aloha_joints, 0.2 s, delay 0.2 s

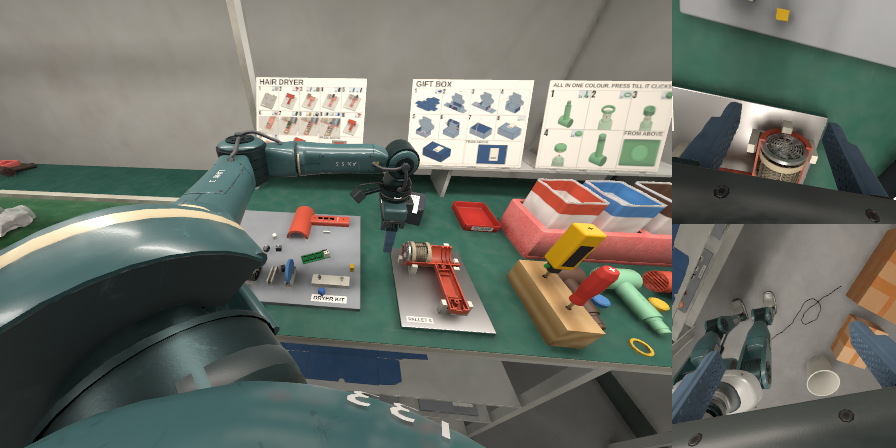R joints 5 119 29 122 -47 100 -138, 281 -307 374, 0 0 -100, 0 -100 0, 110. L joints 86 56 -87 98 -93 89 -6, 477 289 132, 0 0 -100, 74 67 0, 72. Torso joints 503. Base. Head 47 39. Camera 88 63 522, 53 57 -63, 73 -68 0
[1.494, 0.979, -1.527, 1.711, -1.619, 1.554, -0.101, 0.66, 0.081, 2.080, 0.514, 2.127, -0.815, 1.738, -2.401, 1.00, 0.503, 0.000, 0.000, 0.000, 0.819, 0.681]

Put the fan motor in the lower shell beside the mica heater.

[1.463, 1.309, -1.508, 1.983, -1.611, 1.544, -0.159, 0.66, 0.082, 2.080, 0.514, 2.128, -0.815, 1.738, -2.401, 1.00, 0.503, 0.000, 0.000, 0.000, 0.818, 0.681]
